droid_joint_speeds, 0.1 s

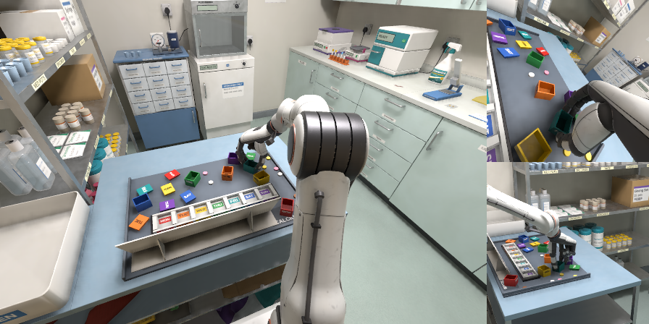R joints 26 25 91 25 62 -101, 671 -151 48, 0 0 -100, 81 59 0, 48, tips 21 32 176, 34 100 178, 9 101 178, -14 57 89, -30 56 81. Torso joints 395. Base. Camera 22 126 632, 72 -27 -64, -34 -94 0

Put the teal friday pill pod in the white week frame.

[0.00, 0.00, 0.00, 0.00, 0.00, 0.00, 0.76, 0.000, 0.000, 0.000, 0.000, 0.000, 0.000, 0.000, 0.000, 0.000, 0.000, 0.000, 0.000, 0.000, 0.000, 0.000, 0.000, 0.000, 0.000, 0.00]
